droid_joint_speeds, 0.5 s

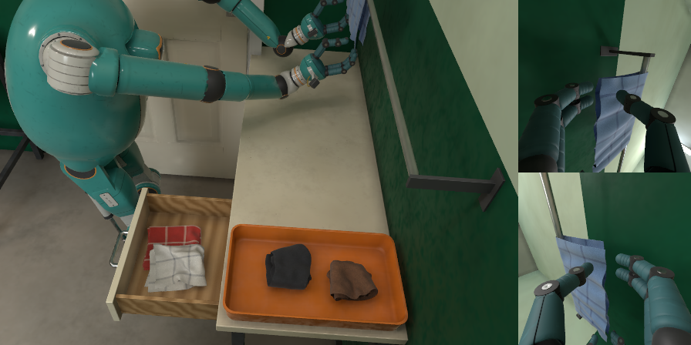R joints 83 3 -97 29 -44 -81 -44, 717 -18 1098, 76 -12 63, 63 -9 -77, 32, tips 0 -25 145, 12 24 147, -12 24 146. L joints 84 34 -107 49 -55 -76 -16, 750 195 1116, 75 -11 65, -64 11 76, 32, tips 0 25 145, 12 -24 146, -12 -24 146. Torso joints 482. Base. Camera 333 -1113 1760, 9 68 -72, 99 -9 4

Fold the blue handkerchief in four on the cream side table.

[0.01, -0.01, 0.00, -0.02, 0.00, 0.02, 0.01, 0.75, 0.000, 0.000, 0.000, 0.000, 0.000, 0.000, 0.000, 0.000, 0.000, 0.01, -0.01, 0.00, -0.02, 0.00, 0.02, 0.01, 0.74, 0.000, 0.000, 0.000, 0.000, 0.000, 0.000, 0.000, 0.000, 0.000, 0.000, 0.000, 0.000, 0.000]
